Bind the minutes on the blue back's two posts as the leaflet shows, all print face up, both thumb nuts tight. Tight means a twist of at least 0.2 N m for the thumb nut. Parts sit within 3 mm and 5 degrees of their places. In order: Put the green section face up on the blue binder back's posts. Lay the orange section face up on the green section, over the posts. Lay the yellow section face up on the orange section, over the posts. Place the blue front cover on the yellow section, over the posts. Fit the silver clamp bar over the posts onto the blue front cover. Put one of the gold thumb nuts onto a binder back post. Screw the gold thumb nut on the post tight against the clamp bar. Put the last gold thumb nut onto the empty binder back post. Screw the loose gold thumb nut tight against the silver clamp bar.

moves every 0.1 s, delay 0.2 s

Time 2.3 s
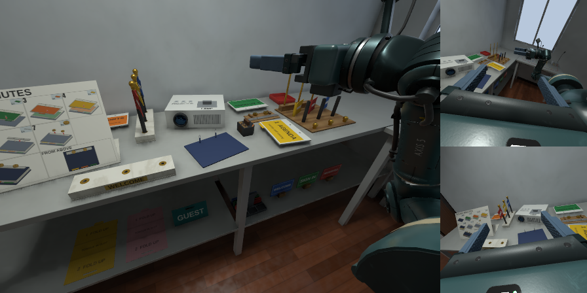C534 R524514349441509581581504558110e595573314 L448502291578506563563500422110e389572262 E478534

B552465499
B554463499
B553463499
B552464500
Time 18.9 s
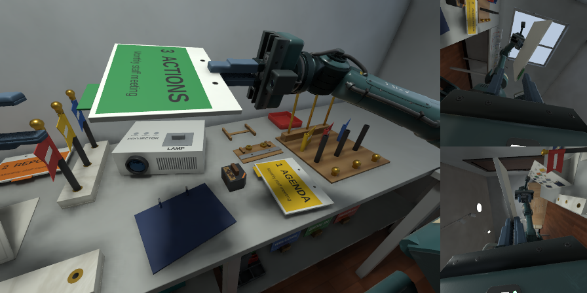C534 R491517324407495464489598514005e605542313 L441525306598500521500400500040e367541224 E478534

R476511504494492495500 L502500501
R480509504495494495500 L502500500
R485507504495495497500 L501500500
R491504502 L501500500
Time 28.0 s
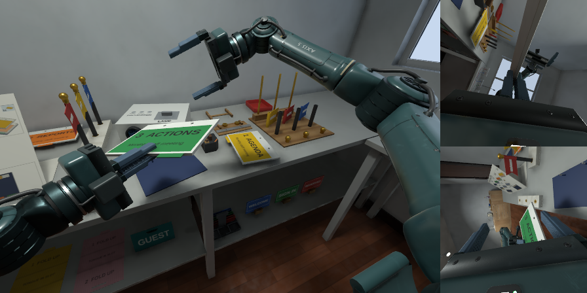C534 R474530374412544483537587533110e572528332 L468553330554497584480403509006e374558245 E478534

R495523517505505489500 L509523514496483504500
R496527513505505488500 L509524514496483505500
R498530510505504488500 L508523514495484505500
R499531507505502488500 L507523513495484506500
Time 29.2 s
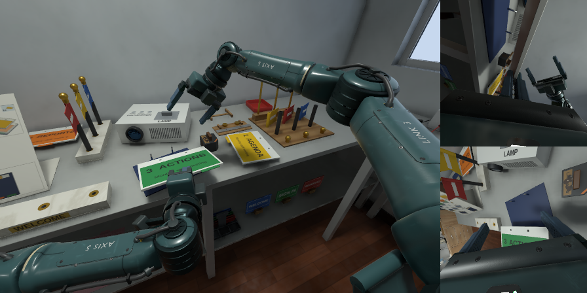C534 R471564388439579505574555540110e560528334 L477580345483521596489403520006e413575278 E478534

R500509502501500496500 L501505502498495498500
R500505501501500498500 L500502501499497499500
L500500500
hold
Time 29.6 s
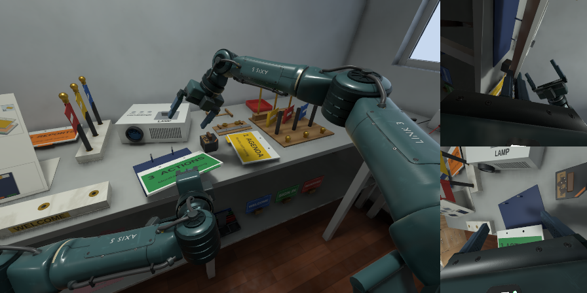C534 R471568389443582507577549541110e558528335 L478582346476526594484404523006e417577280 E478534

hold
L500500500
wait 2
L493500511
L485500523
L480500530501500500500
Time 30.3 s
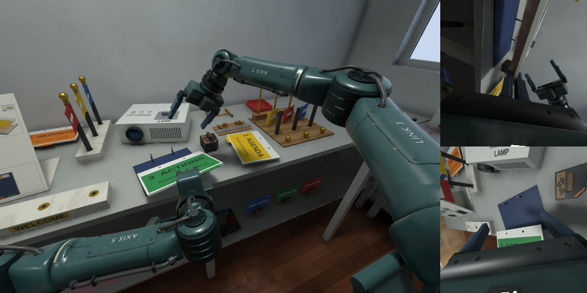C534 R471568389443582508577549541110e558528335 L478582346477526594484404523006e417577279 E478534

L478500532
L479501531501500501500e491491500
L480501530e493491501
L482500527e495493501
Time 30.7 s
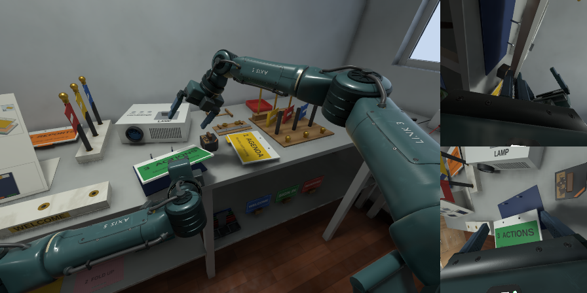C534 R471568389443582508577549541110e558528335 L469583360476526594484404522006e412574279 E478534

L484501523e497495501
L489505516
L494509509501500501500
L498508503
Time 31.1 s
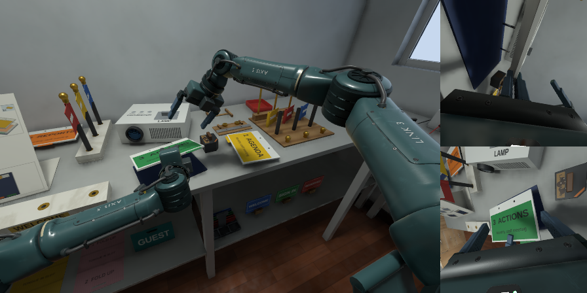C534 R471568389443582508577549541110e558528335 L461583371476525594485404522006e411572279 E478534

L500505500
hold
hold
hold
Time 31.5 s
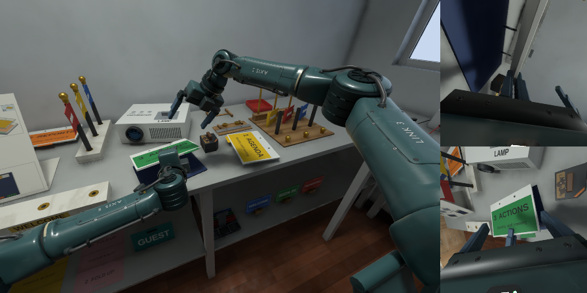C534 R471568389443582508577549541110e558528335 L461586372476524594486403522006e411573279 E478534

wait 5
L500499501
hold
hold
hold
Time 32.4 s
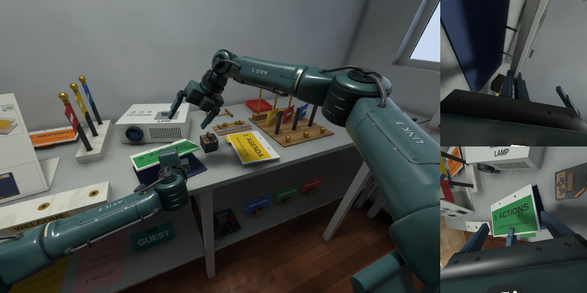C534 R471568389443582508577549541110e558528335 L461586373476525594486403522006e411573279 E478534

L500502500
L500505501
L500506501
L500505500
L500505499500500500500
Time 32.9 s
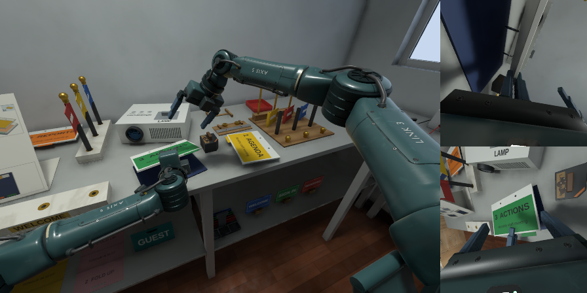C534 R471568389443582508577549541110e558528335 L460588373476525594486403521006e411574278 E478534

L500506499
L500506500
hold
hold
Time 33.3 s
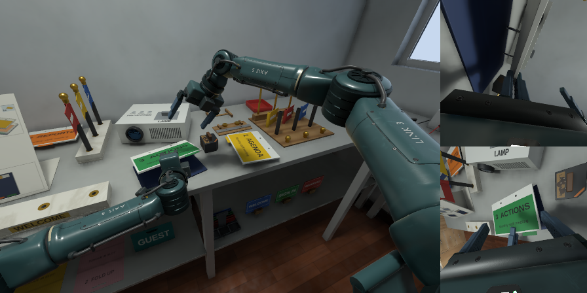C534 R471568389443582508577549541110e558528335 L461589373476522594486403520006e412575278 E478534

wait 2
L500498500
L500493500
L500491500
L500492500
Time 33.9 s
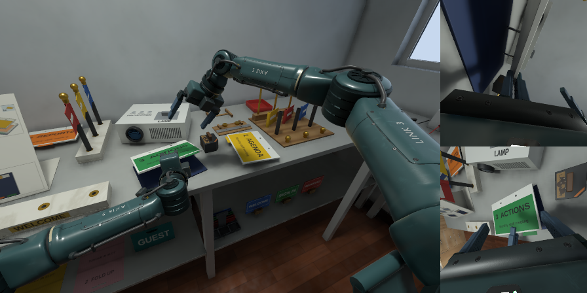C534 R471568389443582508577549541110e558528335 L461588373476524594486403521006e412574278 E478534

hold
hold
hold
L500499500
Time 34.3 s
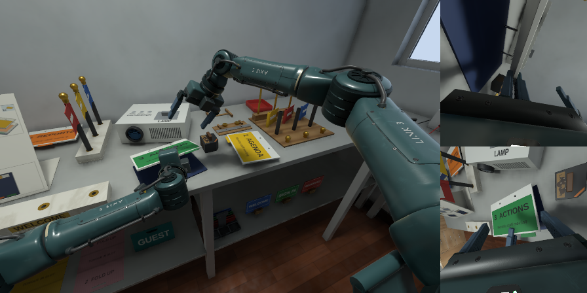C534 R471568389443582508577549541110e558528335 L461586373476525594485404522006e411573279 E478534

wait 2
L500502500
L500505500
L501506499
L501505499
L500505500
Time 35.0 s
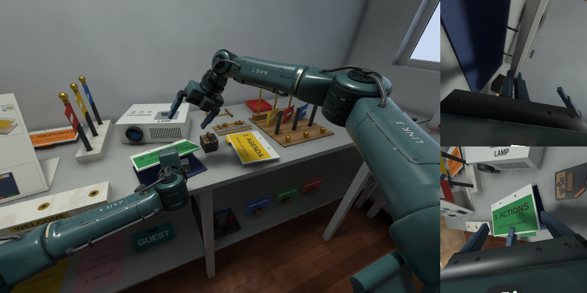C534 R471568389443582508577549541110e558528335 L461588373476525594485403522006e412574278 E478534

L500505500
L500503500
L500501500
L500500500
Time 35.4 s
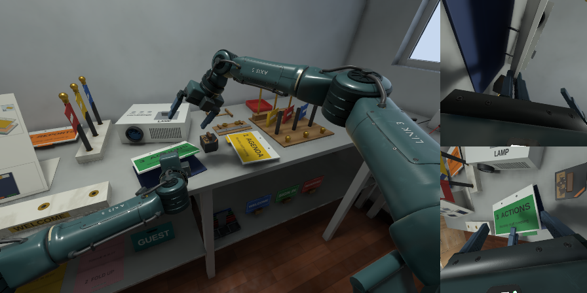C534 R471568389443582508577549541110e558528335 L461590373476525594485403522006e412575278 E478534

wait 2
L500500501500500500540
L500500502500500499540
L500500502500501499540
L500501502498501499534
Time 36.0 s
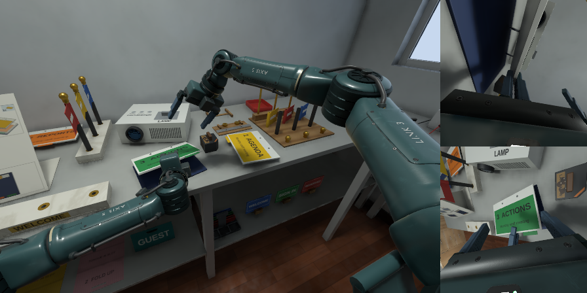C534 R471568389443582508577549541110e558528335 L461590373476525594485404522012e412575278 E478534

L500504500493501500500
L501508498488501500500
L502512497484502500500e501489506
L502513497483502500500
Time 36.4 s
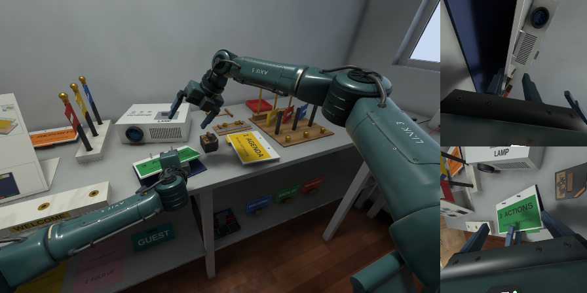C534 R471568389443582508577549541110e558528335 L461591374477530593484405527043e412574278 E478534

L502511495484501500500
L502508494487501500500
L502505491492501500500
L503502487
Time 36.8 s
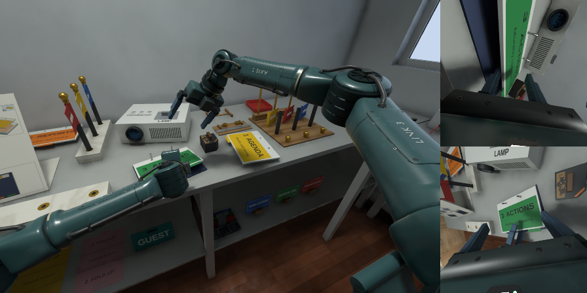C534 R471568389443582508577549541110e558528335 L462596372479553582485415551050e413570281 E478534

L504498484
L504493483
L504481485
L503470489
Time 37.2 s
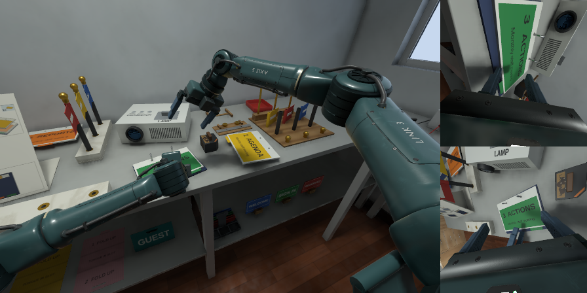C534 R471568389443582508577549541110e558528335 L463597366480557579486418555050e411570280 E478534

L502468492
L501473494
L501482496
L501490498
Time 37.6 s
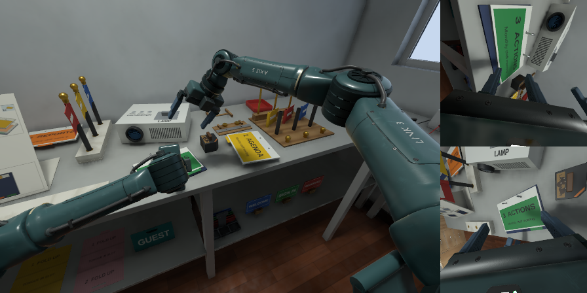C534 R471568389443582508577549541110e558528335 L464585361480557580485418555050e410565281 E478534

L501496499
hold
L500500500
hold
